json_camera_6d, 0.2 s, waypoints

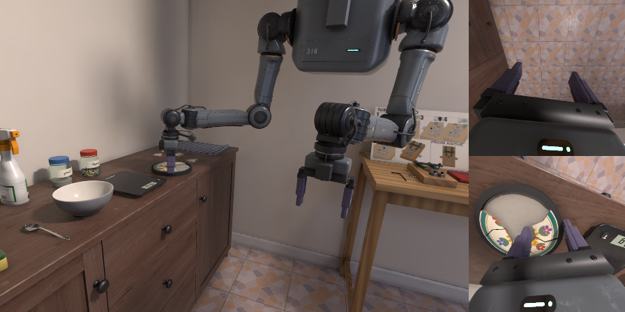R -264 47 1068, -5 96 26, 17 27 -95, 63. L 209 119 616, -5 96 26, 86 18 -48, 94. Base. Camera 1171, 5 -96 -26
{"right": {"position": [-0.264, 0.047, 1.068], "rotation": [0.984, 0.004, 0.177, 0.170, 0.270, -0.948], "gripper": 0.063}, "left": {"position": [0.209, 0.119, 0.616], "rotation": [0.512, -0.200, 0.835, 0.857, 0.178, -0.483], "gripper": 0.094}, "base": [0.000, 0.000, 0.000]}

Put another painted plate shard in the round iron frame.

{"right": {"position": [-0.265, 0.040, 1.073], "rotation": [0.979, -0.003, 0.202, 0.196, 0.270, -0.943], "gripper": 0.063}, "left": {"position": [0.210, 0.119, 0.616], "rotation": [0.512, -0.199, 0.835, 0.857, 0.177, -0.484], "gripper": 0.094}, "base": [0.000, 0.000, 0.000]}
